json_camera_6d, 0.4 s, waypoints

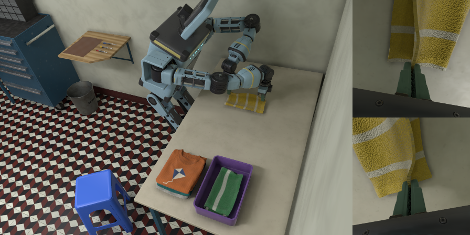R 545 -117 1837, 14 69 71, 47 -67 57, 3. L 347 -167 1920, 13 69 71, -47 67 -57, 3. Base. Camera 2118, -13 -70 -70
{"right": {"position": [0.545, -0.117, 1.837], "rotation": [-0.870, -0.257, 0.421, 0.474, -0.672, 0.569], "gripper": 0.003}, "left": {"position": [0.347, -0.167, 1.920], "rotation": [0.873, 0.255, -0.416, -0.469, 0.673, -0.572], "gripper": 0.003}, "base": [0.000, 0.000, 0.000]}

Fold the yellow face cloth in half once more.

{"right": {"position": [0.553, -0.115, 1.845], "rotation": [-0.869, -0.258, 0.421, 0.475, -0.671, 0.570], "gripper": 0.000}, "left": {"position": [0.362, -0.172, 1.934], "rotation": [0.873, 0.256, -0.415, -0.469, 0.673, -0.571], "gripper": 0.004}, "base": [0.000, 0.000, 0.000]}
